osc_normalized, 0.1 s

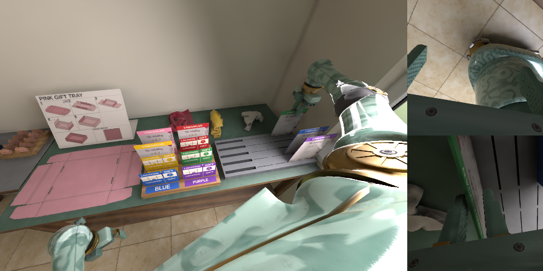R 339 -750 990, 0 0 -100, -93 37 0, 20. L 346 264 736, 0 0 -100, 0 -100 0, 110. Base. Head -32 48. Camera 113 -42 1435, 57 -35 -74, -53 -85 0

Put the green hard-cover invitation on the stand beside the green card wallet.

[0.000, 0.000, 0.000, 0.000, 0.000, 0.000, 1.00, 0.000, 0.000, 0.000, 0.000, 0.000, 0.000, -1.00, 0.000, 0.000, 0.000, 0.000, 0.000]
